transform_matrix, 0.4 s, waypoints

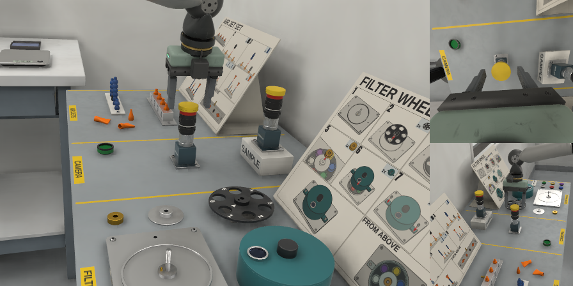R 692 163 1008, 0 20 -98, 100 0 1, 70. Camera 431 -694 1292, 33 86 -39, 94 -32 9
matrix: -0.006 1.000 0.004 0.692 0.980 0.005 0.199 0.163 0.198 0.005 -0.980 1.008; gripper: 0.070

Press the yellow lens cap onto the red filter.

matrix: -0.005 1.000 -0.002 0.679 0.980 0.005 0.200 0.163 0.200 -0.001 -0.980 1.060; gripper: 0.110
